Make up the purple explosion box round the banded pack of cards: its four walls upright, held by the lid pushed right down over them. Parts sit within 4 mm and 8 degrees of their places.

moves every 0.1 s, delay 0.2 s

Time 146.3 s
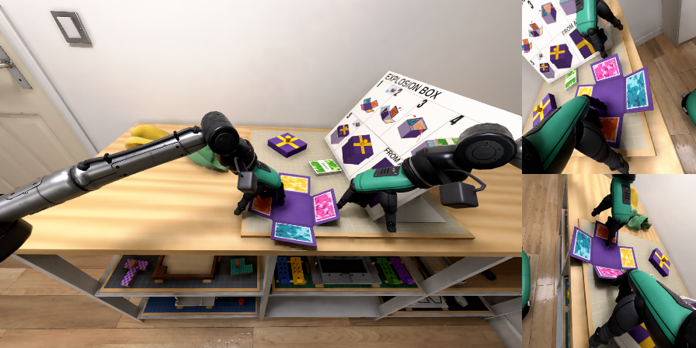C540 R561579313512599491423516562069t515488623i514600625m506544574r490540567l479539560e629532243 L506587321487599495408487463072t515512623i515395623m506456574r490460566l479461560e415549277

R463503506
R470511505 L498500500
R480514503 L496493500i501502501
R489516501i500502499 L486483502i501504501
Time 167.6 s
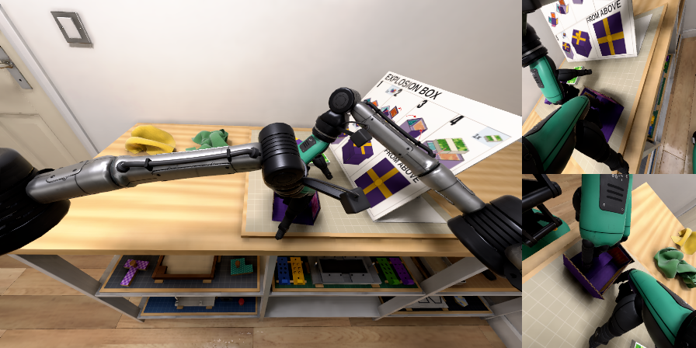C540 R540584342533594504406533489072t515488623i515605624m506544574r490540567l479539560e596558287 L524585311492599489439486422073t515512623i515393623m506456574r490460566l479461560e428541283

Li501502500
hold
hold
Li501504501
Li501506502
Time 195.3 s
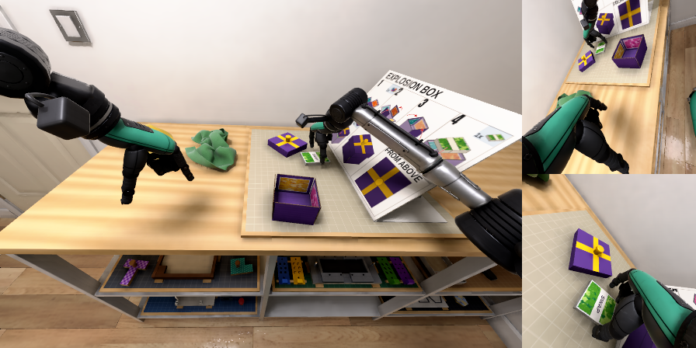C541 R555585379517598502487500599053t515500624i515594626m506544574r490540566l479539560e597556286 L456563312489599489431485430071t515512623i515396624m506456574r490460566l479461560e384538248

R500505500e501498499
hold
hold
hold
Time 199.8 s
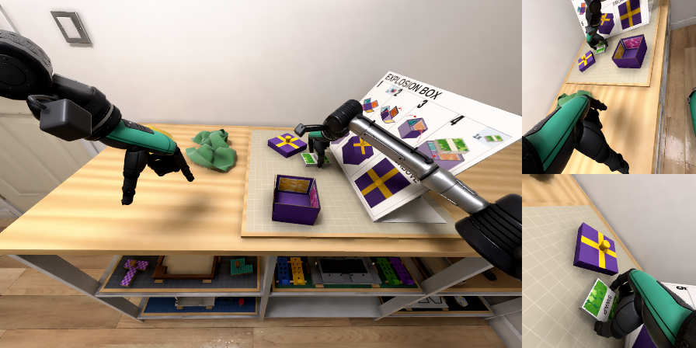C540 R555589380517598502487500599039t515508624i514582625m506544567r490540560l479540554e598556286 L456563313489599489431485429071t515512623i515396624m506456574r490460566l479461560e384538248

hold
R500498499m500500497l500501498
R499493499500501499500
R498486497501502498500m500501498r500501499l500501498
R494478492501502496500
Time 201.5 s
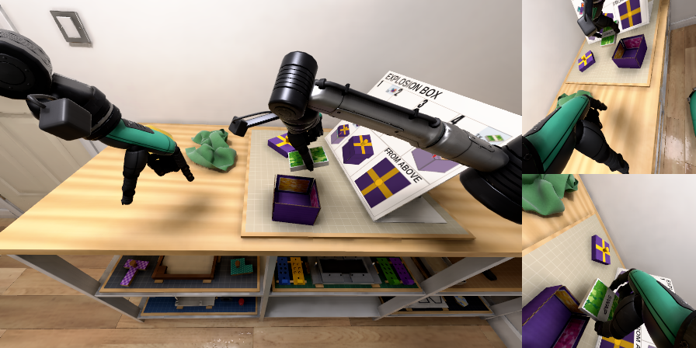C540 R531562336549587499505499600040t515508624i515582625m506545563r490542556l478542551e588528294 L456563312489599489431484430071t515512623i515396624m506456574r490460566l479461560e384538248

R489511473498504495500e479474501
R494508486498502497500e487487501
R498502495
hold
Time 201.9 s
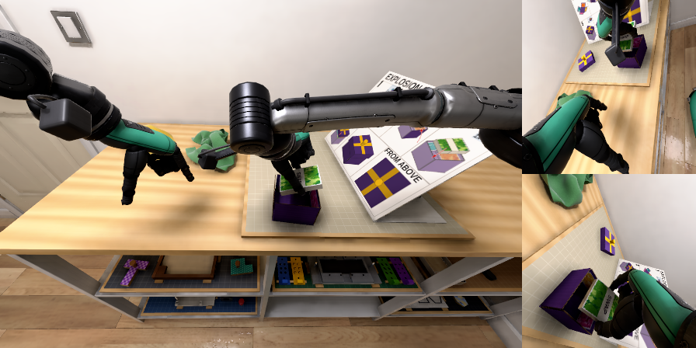C540 R526565324556583495510499599040t515508624i515582625m506545563r490542556l478542551e580514295 L456563313489599489431485429071t515512623i515396624m506456574r490460566l479461560e384538248

hold
hold
hold
hold
hold
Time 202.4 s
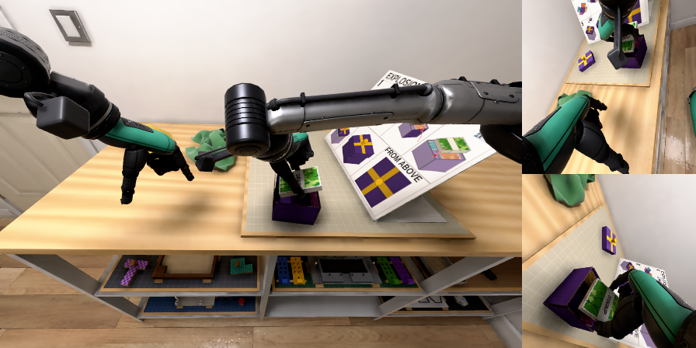C541 R526565324556583494511500599040t515508624i515582625m506545563r490542556l478542551e580514294 L456563312489599489431485430071t515512623i515396624m506456574r490460566l479461560e384538248

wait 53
R500502505500501500500
R500505509500502500500e496496500
R500510507e495492500
R499514502e495491498
R500520499e494493499
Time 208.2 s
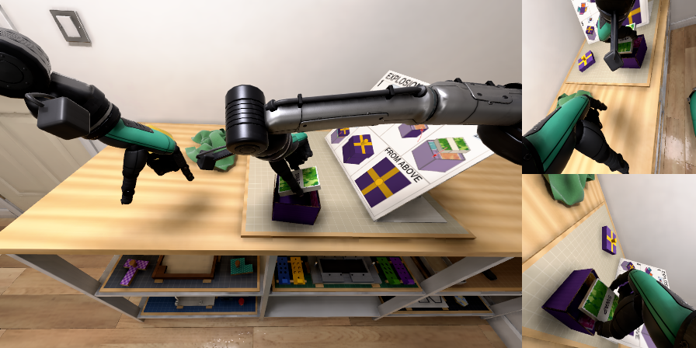C540 R526567326556583493512500599040t515508624i515582625m506545563r490542556l478542551e579513294 L456563313489599489431485430071t515512623i515396624m506456574r490460566l479461560e384538248

R500523499501500501500e495496500
R501522500501500506500e504498498
R501518500501500512500e514502496
R503513499502500515500e522506494
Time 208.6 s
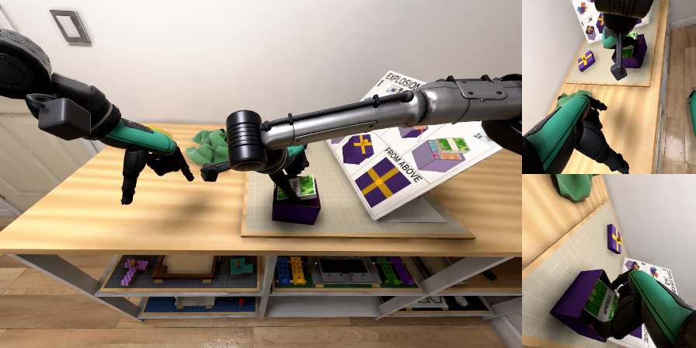C541 R526576326555583493512500599040t515508624i515582625m506545563r490542556l478542551e578511294 L456563312489599489431485430071t515512623i515396624m506456574r490460566l479461560e384538248

R504510498502500516500e529509492
R505509499502500516500e530511491
R505509500502500516500e531516489
R504509499501500514500
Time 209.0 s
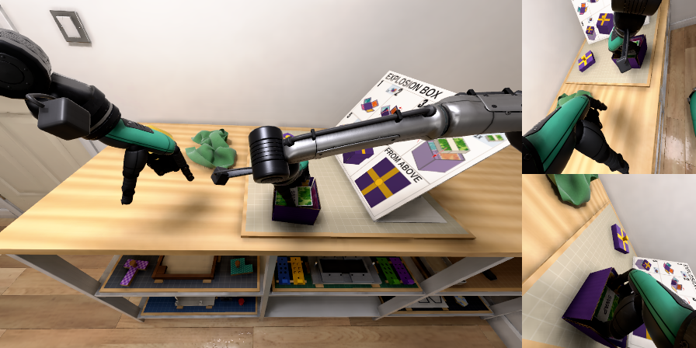C540 R526583326535594496512500599040t515508624i515582625m506545563r490542556l478542551e589514291 L456563312489599489431485429071t515512623i515396624m506456574r490460566l479461560e384538248

R503508499501500510500
R502507500501500505500
R500506499
hold
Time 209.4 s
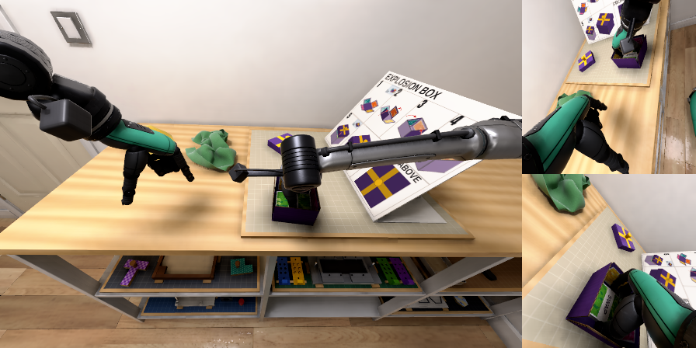C540 R527587327518598498513500599040t515508624i515582625m506545563r490542556l478542551e597520288 L456564313489599489431485429071t515512623i515396624m506456574r490460566l479461560e384538248

R500501500
hold
hold
hold
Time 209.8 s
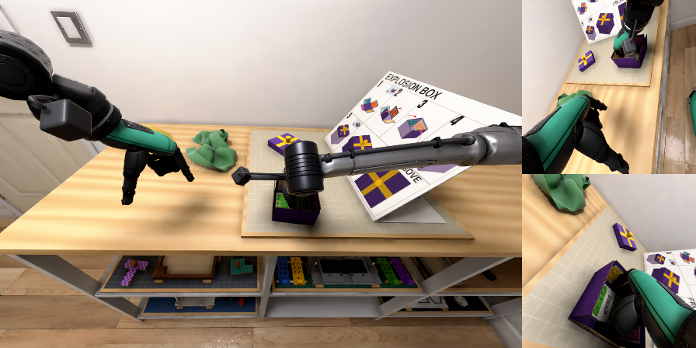C540 R527588327518598498512500599040t515508624i515582625m506545563r490542556l478542551e597520288 L456563313489599489431485429071t515512623i515396624m506456574r490460566l479461560e384538248

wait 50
R500502501t500514499i502487499r500501500
Rt500505500i501496500
Rt501500500i500501500r500499500
Rt500499500i499502500r500499500
Rt501498500i500502500
Rt500498500i500503500
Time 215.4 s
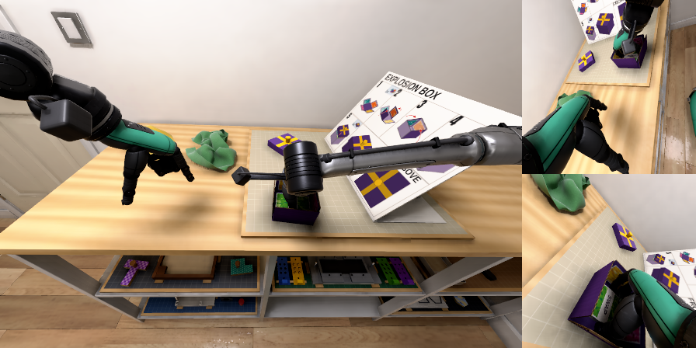C540 R527588327518598498513500599042t514506624i515583625m506545563r490542556l478542551e597520288 L456564313489599489431485429071t515512623i515396624m506456574r490460566l479461560e384538248

Rt500497500i500504500
Rt500496500i500505500
Rt501497500
Rt501497500i501504500
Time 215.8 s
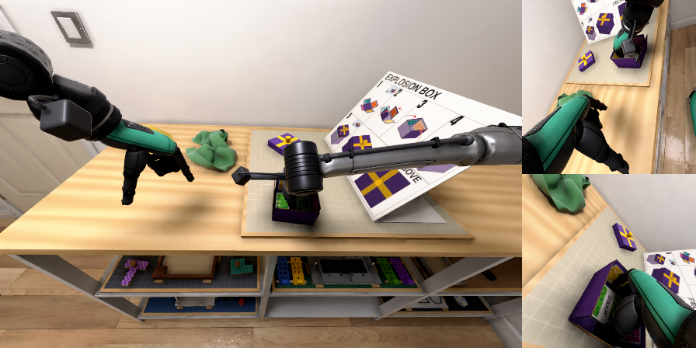C540 R527588327518598498513500599046t514504624i514585625m506545563r490542556l478542551e597520288 L456564313489599489431485429071t515512623i515396624m506456574r490460566l479461560e384538248

R501501500i501504500
R501497500
R500492499
R499482500500500496500t501500500i499500500
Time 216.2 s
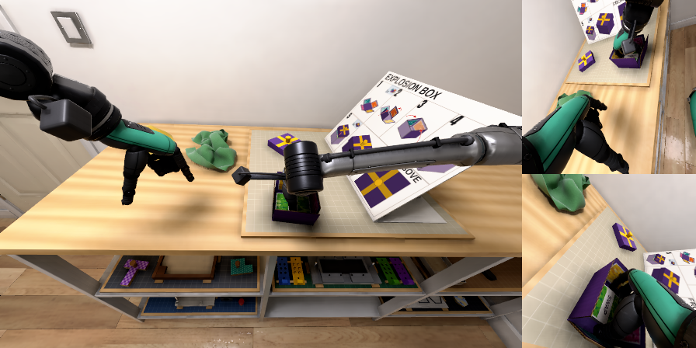C540 R527588327518598498513500599050t515502624i515589625m506545563r490542556l478542551e597520288 L456564313489599489431485429071t515512623i515396624m506456574r490460566l479461560e384538248

R499473500499499494500t500503500m500499504r500500503l500499503
R501466500500499499500i500499500m500499506r500499504
R503465498501499505500m500500506r500499507l501498506e512489487
R502477484501500507500m500500506l501499503e515494487
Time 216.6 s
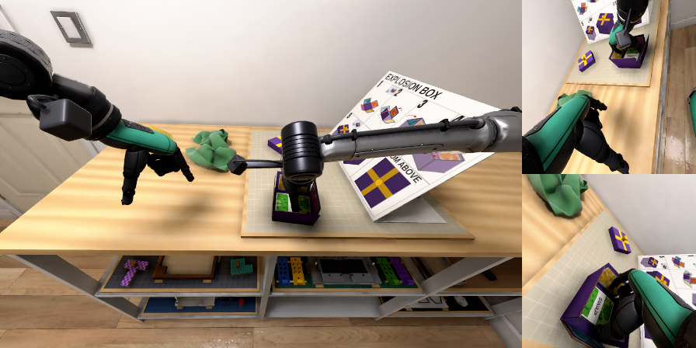C540 R527577327521598498512500599048t515504624i514589625m506544566r490541559l478541553e597516287 L456563313489599489431485429071t515512623i515396624m506456574r490460566l479461560e384538248

R499492472500500507500t500501500m500500505r500500504e511499490
R498510477l500500502
R498520490m500500502r500500502
R500516504
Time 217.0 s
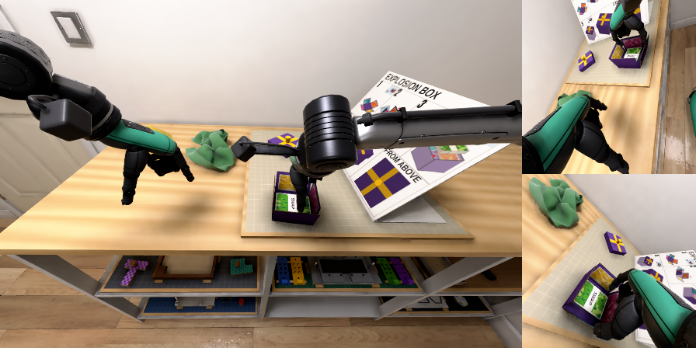C540 R527573319512599499511500599046t515505624i515589625m506544573r490541564l478540557e602515283 L456563313489599489431485429071t515512623i515396624m506456574r490460566l479461560e384538249

R502508513l500500502
R502502514
R501499511
R500496504l501499500
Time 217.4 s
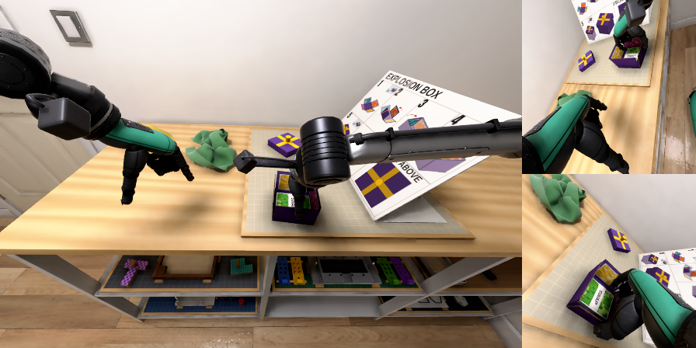C541 R527578322513599498511500599046t515505624i515589625m506544574r490541566l478540559e601517284 L456563312489599489431485429071t515512623i515396624m506456574r490460566l479461560e384538248

R500492498
R500485500
R501481508e499491497
R503487525e499494499
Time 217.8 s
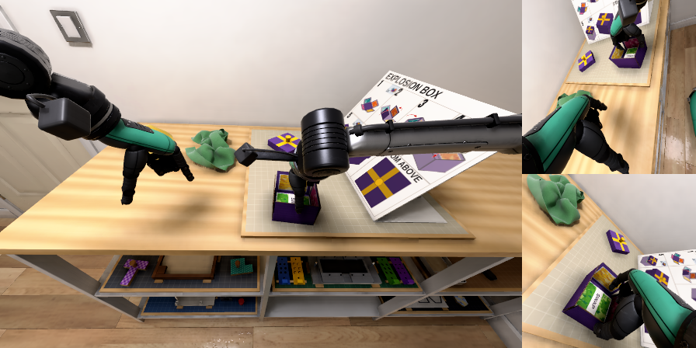C541 R527574323513599498511500599046t515505624i515589625m506544574r490541566l479539559e602516283 L456563312489599489431485430071t515512623i515396624m506456574r490460566l479461560e384538248

R504498538e497500503
R503512530
R502521512
R500517496
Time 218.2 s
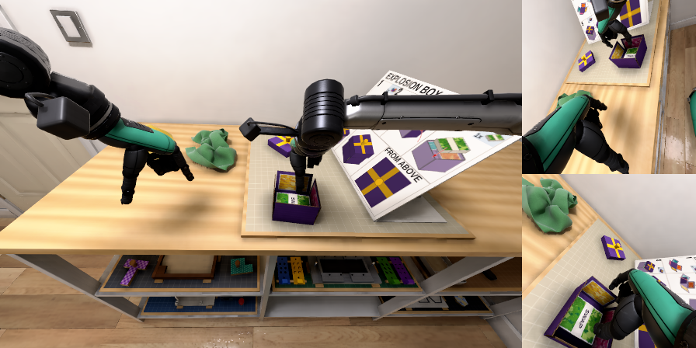C541 R528573335513599498511501599046t515505624i515589625m506544574r490541566l479539559e600516284 L456563312489599489431485429071t515512623i515396624m506456574r490460566l479461560e384538248

R499507486
R498501485
R499499488
R500497495
